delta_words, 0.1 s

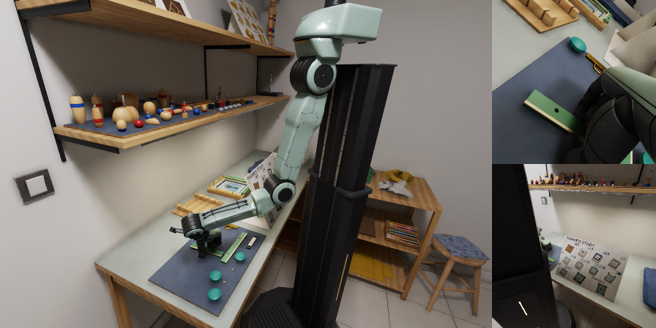R -149 734 780, 0 100 0, 36 0 93, 11, tips 22 33 129, 24 76 130, 8 52 89, -13 49 80. Base. Camera 741, 1 38 93, 100 -3 0

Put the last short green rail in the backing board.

R left 1 down 1 near 1 tipaway 0 close 4t500503499i500497499m500500497r500500497 B500500500
